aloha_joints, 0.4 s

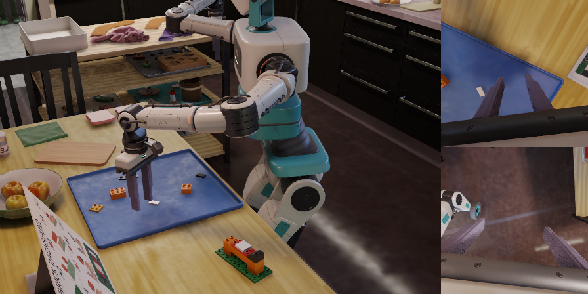R joints 96 18 77 108 -99 -99 -128, 170 -603 977, 0 0 -100, 0 -100 0, 128. L joints 97 64 -105 96 92 -81 -4, 463 379 859, -1 0 -100, 57 82 -1, 46. Torso joints 328. Base. Camera 336 1656 1682, -7 -88 -46, -100 9 -2
[1.688, 1.125, -1.833, 1.669, 1.611, -1.421, -0.078, 0.36, 1.676, 0.319, 1.341, 1.888, -1.729, -1.724, -2.230, 1.00, 0.328, 0.000, 0.000, 0.000]

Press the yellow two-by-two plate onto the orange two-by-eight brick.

[1.639, 0.814, -1.801, 1.354, 1.660, -1.402, 0.021, 0.36, 1.680, 0.320, 1.336, 1.885, -1.734, -1.728, -2.230, 1.00, 0.325, 0.000, 0.000, 0.000]
